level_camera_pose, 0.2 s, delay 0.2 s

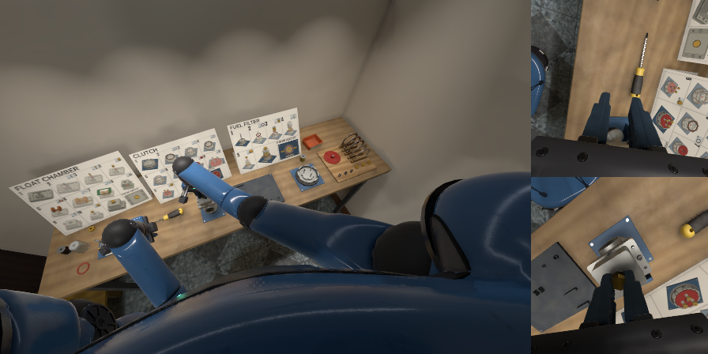R -289 732 371, 0 100 0, -100 0 2, 16. L -442 690 194, -24 93 28, -40 -36 85, 26. Base. Camera 914, 0 84 54, 100 0 0
R428683343500600500400500502016 L389673298476593528460464585026 B500500500

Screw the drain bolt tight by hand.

R428683343501600500436501577000 L390673298
